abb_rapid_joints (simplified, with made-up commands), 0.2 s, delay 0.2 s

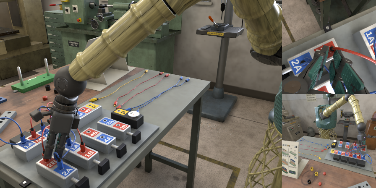R joints 124 -9 -34 90 58 -33 -33, 869 -458 86, 30 -14 -94, -40 -92 0, 14. Torso joints 635. Camera 1036 171 548, -57 -71 -42, -77 63 -1
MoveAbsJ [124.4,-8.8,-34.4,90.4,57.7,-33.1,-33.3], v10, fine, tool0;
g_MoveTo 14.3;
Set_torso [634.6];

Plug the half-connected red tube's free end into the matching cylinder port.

MoveAbsJ [124.3,-8.8,-34.7,90.1,57.3,-33.7,-33.0], v10, fine, tool0;
g_MoveTo 24.5;
